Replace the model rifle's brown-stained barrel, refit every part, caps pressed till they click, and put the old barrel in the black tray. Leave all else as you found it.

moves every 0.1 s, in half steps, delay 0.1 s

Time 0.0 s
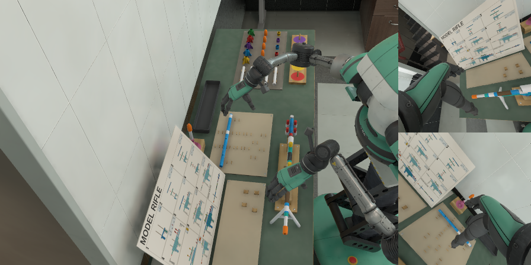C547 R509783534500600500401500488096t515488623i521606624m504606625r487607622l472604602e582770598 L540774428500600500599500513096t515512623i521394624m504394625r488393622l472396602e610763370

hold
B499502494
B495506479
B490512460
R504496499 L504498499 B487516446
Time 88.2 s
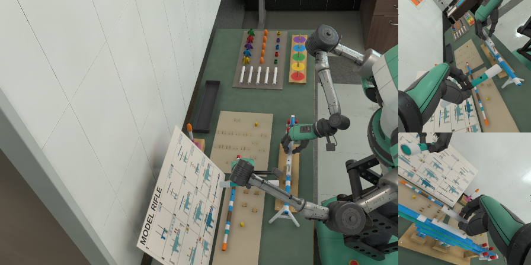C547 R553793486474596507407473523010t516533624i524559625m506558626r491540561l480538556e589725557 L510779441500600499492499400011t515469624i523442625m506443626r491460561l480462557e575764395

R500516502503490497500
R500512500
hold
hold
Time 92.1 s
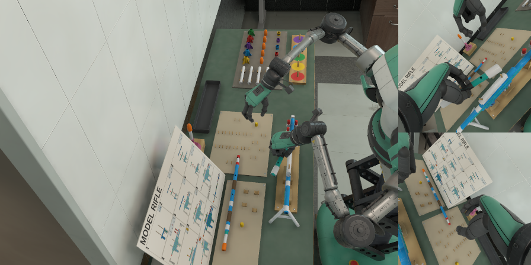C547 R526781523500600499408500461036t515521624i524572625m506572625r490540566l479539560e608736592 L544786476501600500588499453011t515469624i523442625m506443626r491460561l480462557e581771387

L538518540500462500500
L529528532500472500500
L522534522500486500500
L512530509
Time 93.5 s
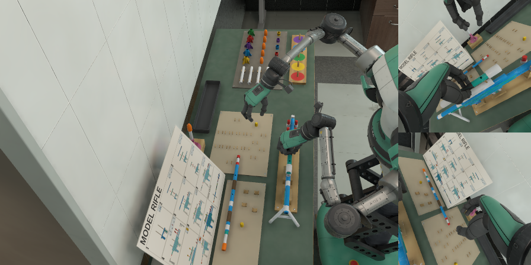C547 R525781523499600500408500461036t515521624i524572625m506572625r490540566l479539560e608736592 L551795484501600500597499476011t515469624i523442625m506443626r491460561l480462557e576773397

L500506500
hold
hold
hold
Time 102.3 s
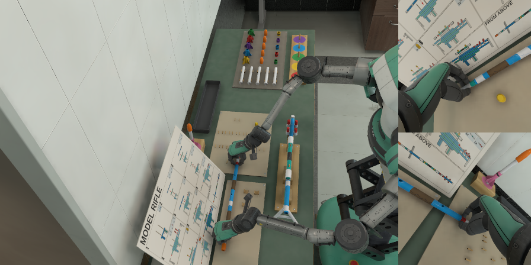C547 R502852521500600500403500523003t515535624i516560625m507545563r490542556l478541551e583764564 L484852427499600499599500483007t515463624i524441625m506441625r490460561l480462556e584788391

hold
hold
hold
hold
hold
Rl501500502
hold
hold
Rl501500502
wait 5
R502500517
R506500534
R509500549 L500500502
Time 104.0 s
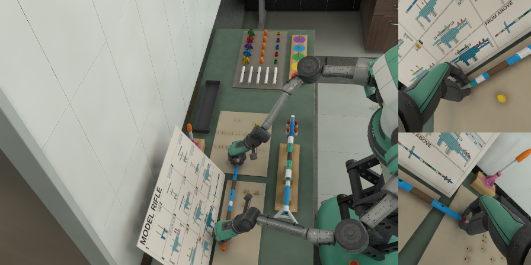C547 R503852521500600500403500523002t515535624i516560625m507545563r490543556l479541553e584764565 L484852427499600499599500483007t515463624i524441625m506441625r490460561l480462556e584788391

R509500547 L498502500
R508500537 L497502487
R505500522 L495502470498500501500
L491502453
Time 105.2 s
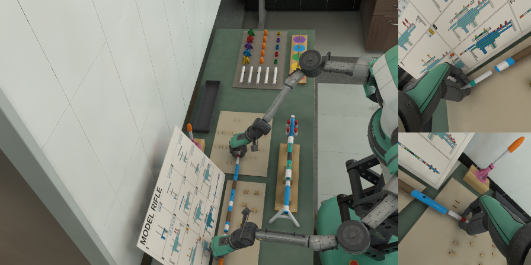C547 R505852531500600500403500523002t515535624i516560625m507545563r490543556l479541553e587763572 L481852412499600498599501483007t516463624i524441625m506441625r490460561l480462556e585787390

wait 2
R506482499 L506486499
R517462498 L517466498
R538440497500500498500 L540444497
R561432494 L564436497500502500500
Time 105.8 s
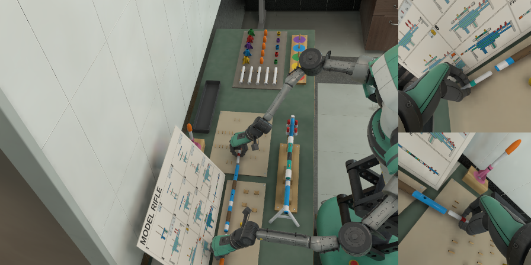C547 R506849531500600500403500523002t515535624i516560625m507545563r490543556l479541553e588761574 L482850412499600498599501483007t516463624i524441625m506441625r490460561l480462556e586786387

R576424491 L581430497e557462423
R583422489499500496500 L587430496e560456428
R582422491 L587428496502502499500
R580422490 L585428496
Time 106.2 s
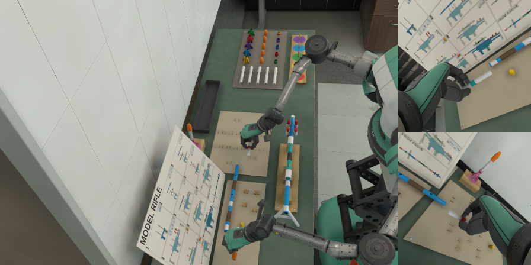C547 R520835529501600500403501523002t515535624i516560625m507545563r490543556l479541553e594752583 L496836411498600497598502483007t516463624i524441625m506441625r490460561l480462556e597779373

R582422491499502496500e540458532 L585428496500502498500
R583422489499502494500 L587428496
R583422489 L588428494500502498500
R582424491 L588430494
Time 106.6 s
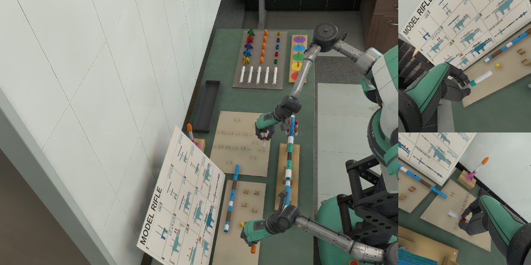C547 R537820527503600499403503524002t515535624i515560625m507545563r490543556l479541553e603743591 L514822411498600497598502482007t516463624i524441625m506441625r490460561l480462556e610770362

R590438495499500496500 L591446491
R593456497499500494500e543480525 L589466490501502496500
R576482500 L568494491
R551500502 L540514495
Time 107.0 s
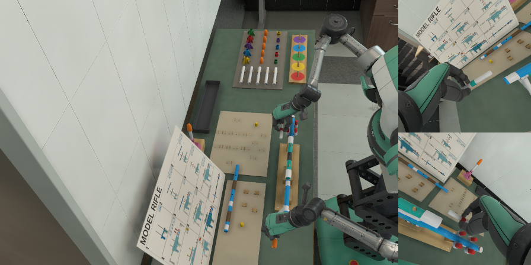C547 R555807526505600498403505523002t515535624i515560625m507545563r490543556l479541553e612739597 L532811409498600497598502481007t516463624i524441625m506441625r490460561l480462556e625760356

R526514502 L517524498500502498500
R508512500 L504514499
L500506500
hold
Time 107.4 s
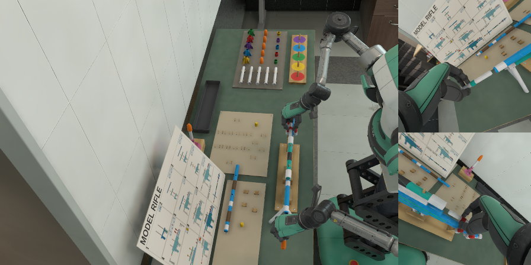C547 R562808526506600499403506523002t515535624i515560625m507545563r490543556l479541553e614739598 L537814408499600498598501480007t516463624i524441625m506441625r490460561l480462556e630757356

hold
hold
L500500500
hold
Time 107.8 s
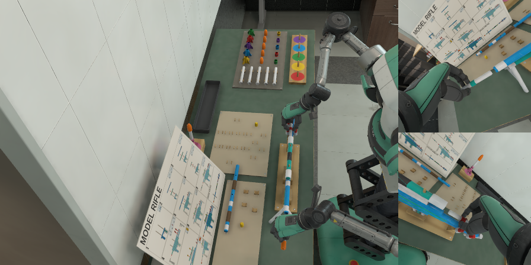C547 R562808526506600499403506523002t515535624i515560625m507545563r490543556l479541553e614739598 L537814408499600498598501480007t516463624i524441625m506441625r490460561l480462556e630757356

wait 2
R501514496 L503500507502498500500
R501528494498500500500 L505500514502496499500
R501534494 L507500516
R501528496 L505498514
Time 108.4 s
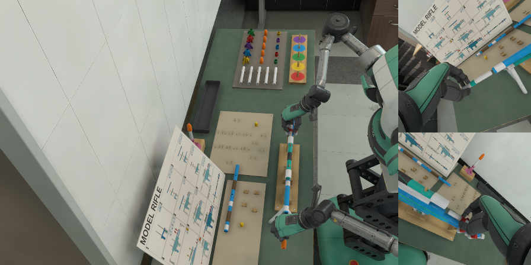C547 R562811525507600498403507523002t515535624i515560625m507545563r490543556l479541553e613740598 L538814410499600499598501481007t516463624i524441625m506441625r490460561l480462556e630757356

R500516492 L504500509
R499506487 L503500507
R497500487
R496500489
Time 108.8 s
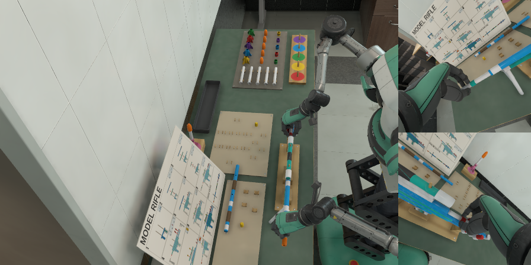C547 R562815524507600498403507523002t515535624i515560625m507545563r490543556l479541553e611741596 L538814412499600499598500482007t516463624i524441625m506441625r490460561l480462556e629757356

hold
hold
hold
hold
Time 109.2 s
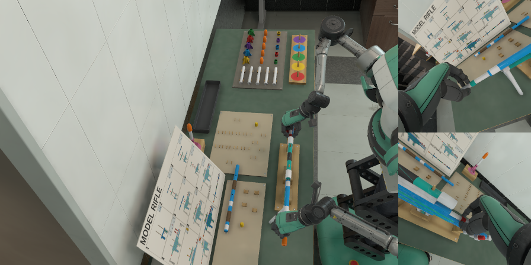C547 R561815523507600498403507523002t515535624i515560625m507545563r490543556l479541553e609741595 L538814412499600499598500482007t516463624i524441625m506441625r490460561l480462556e629758356

hold
R498502483 L504498519
R494502466 L508498537
R492500457 L509500547
R493500461 L508500543
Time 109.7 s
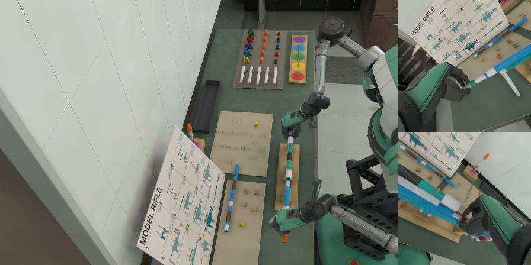C547 R561815520506600498403507523002t515535624i515560625m507545563r490543556l479541553e606741593 L539814415499600499598500482007t516463624i524441625m506441625r490460561l480462556e627759356

R494500472 L507500532
R497502485 L504498519
hold
R500500498 L501498502
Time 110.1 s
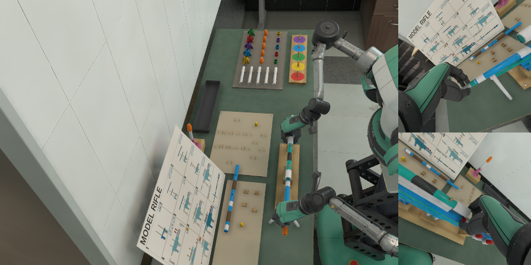C547 R560815514507600498403507524002t515535624i515560625m507545563r490543556l479541553e601740588 L540814422500600499598500482007t516463624i524441625m506441625r490460561l480462556e623761357

hold
hold
L500500500
hold
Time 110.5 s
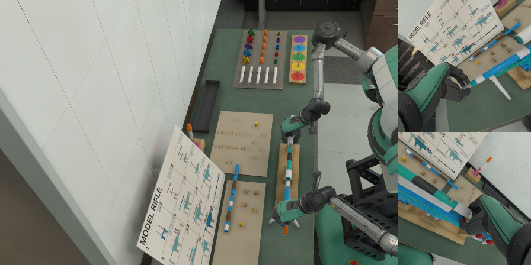C547 R560815514507600498403507524002t514535624i515560625m507545563r490543556l479541553e601740588 L540814422499600499598500482007t515463624i524441625m506441625r490460561l480462556e623761357

hold
R500502500t501506498i501494498l500499501 L500502500t501494498i499503499m500503499l500501501
Rt500501500i500499500l500500501 Lt500499500i500501500m500501500l500500501
Rt500499500i500501500l500501500 L500500500t500501500i500499500m500499500l500499500
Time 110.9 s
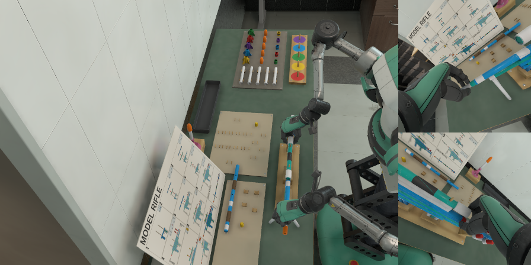C547 R560815514507600498403507524003t514535624i515560626m507545563r490543556l479541553e601740588 L540814422499600499598500482008t515463625i524441625m506441625r490460561l479462556e623761357

R500496500t500498500i500501500l500501500 L500494500t500501500i500498500m500498500l500499499
R501480502t500498500i500502500e508486502 L498478500t500502500i500497500m500497500
R500462508500498500500t500498500i499503500e520480513 L494464499500502500500t500502500i500497500m500497500
R491450522501492504500t501492500i500507500m500500502r500499502l500500501e535484527 L480462499502510500500t500509500i500492500m500493500r500500502l501500501
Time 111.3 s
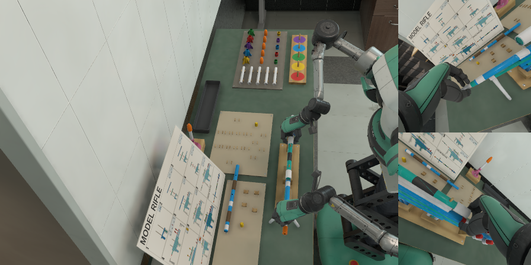C547 R560814514507600498403507523006t514533624i515562626m507545563r490543556l478542554e601739588 L540813422499600499598500481012t515466625i524439625m506438625r490460561l479461556e623761357

R481448537503486507500t501489500i500509500m500499507r500498506e545494535 L463468499502520500500t500512500i500489500m500489500r500499503l501500502
R477460538502486509500m500499505r500499504l501498503e545500537 L455478500502526499500i500492500m500492500r500499503
R480476530503488507500m500500506r500497504e534502529 L459488501500524498500r500500502l500500502
R487488520501492504500m500500505r500498504l500499502e523502518 L471494499500516500500r500500502
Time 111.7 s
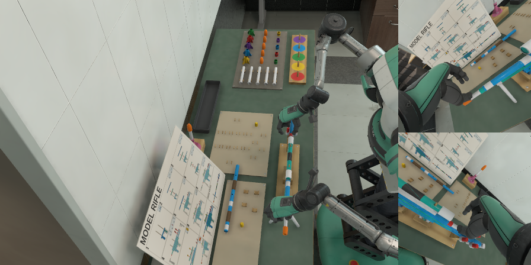C547 R557804519503600499401503516020t515523624i515571626m507544568r490541561l478541555e609737594 L534806422500600500595500470033t515477625i524428625m506428625r490459563l479461558e620762358

R493492511501494504500m500499505l500500502 L484496498r500500502
Rm500500502 L495498497500502500500r500500502l500499501
R500498500m500500502r500501502 L500498500
Rl501500501
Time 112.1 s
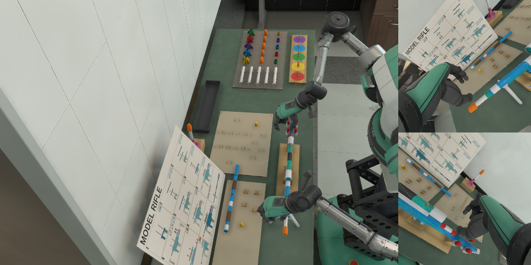C547 R555803522500600500401500511021t515521624i515573626m507543573r490539564l478540558e612737597 L530806422500600500593500463036t515478625i524428625m506428625r490460565l479461559e617764359

hold
Rl500499501
Rt500499500i500502500
Rt500492501i501510501m499501509
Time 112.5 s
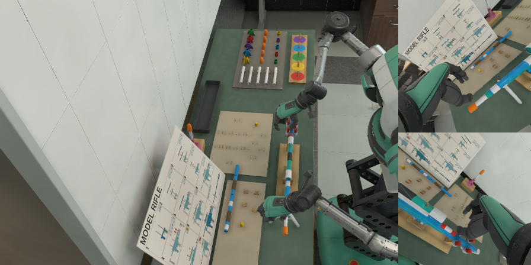C547 R554803522500600500401500512022t515521624i515573626m507544574r490540566l478540559e612737596 L530805422500600500593500463036t515478625i524428625m506428625r490460566l479461560e617764359

Rt500480501i504521501m498512532
Rt500473500i505526499m499541547
Rt500475497i506522497m500554538l501500500
Ri505512497m502548516
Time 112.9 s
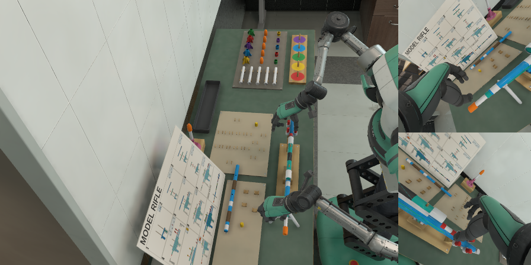C547 R555803522500600500401500512070t515497625i520598626m505568618r490540566l478539559e612737596 L530806422500600500593500463036t515478625i524428625m506428625r490460566l479461560e617764359

Rt500494498i503505499m501526502
Rm501511500
Rm500504500
hold
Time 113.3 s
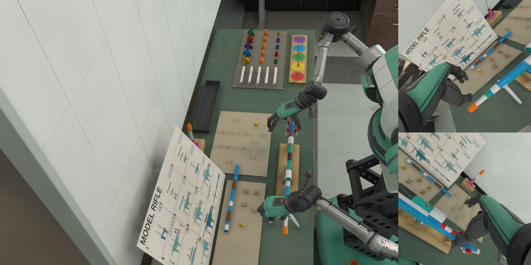C547 R555803522500600500401500512096t515488623i523606624m506606626r490540566l479539559e612737596 L530806422500600500593500463036t515478625i524428625m506428625r490460566l479461560e617764359

hold
R493504519t500511502i500495501m500494500 L492510506500506500500
R484512539t500517502i500489501m500489500 L483520512500512500500
R472526565500498500500t500516501i500488501m500488500 L470536522500518500500
R464540582500496500500t500511500i500489500m500488500 L460544530500524502500
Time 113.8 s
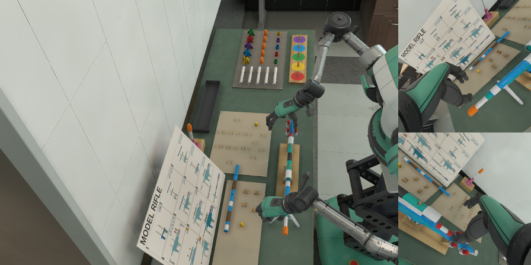C547 R553804527500600500401500511082t515500625i523597626m506598625r490540566l479539559e615739598 L528808423500600500591500458036t515478625i524428625m506428625r490460566l479461560e615765360

R462550590t500510500i500489500m500488500 L453554534500528502500
R465558588500496500500t500513500i500490500m500488500 L451556534500530502500e449530531
R465560586502496500500t500513500i500489500m500488500 L451556534500530502500
R463560586i500489500m500488500 L451554534500528502500
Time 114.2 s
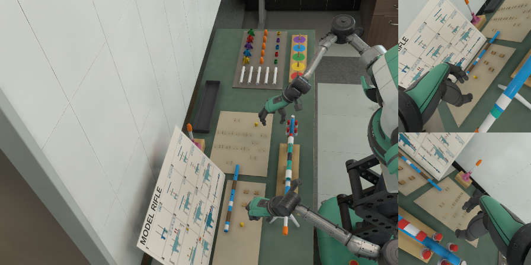C547 R545815544500600499400501508053t515515625i523583626m506583626r490540566l479539559e623747605 L518819430500600500581500441036t515478625i524428625m506428625r490460566l479461560e606772365

R463558586500498500500t500502500i500494500m500495500 L451556534500528500500
R463558586500496500500t500501500i500495500m500495500 L451556534500530502500
R465560586t500502499m500498499 L453558532500530502500
R466560584501496502500t500501500m500498500 L456558531500528502500
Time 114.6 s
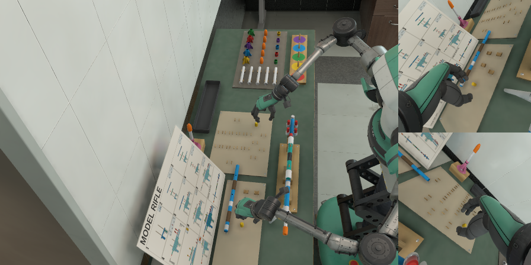C547 R537827561501600500400501506038t515520625i523574626m506574626r490540566l479539559e627752607 L508831437500600499567500426036t515478625i524428625m506428625r490460566l479461560e595779374

R467564577e494526499 L463560524500522502500
R472566565500498502500e488530497 L475556517500514502500
R482560543500498500500 L488544507
R491548520 L497532503
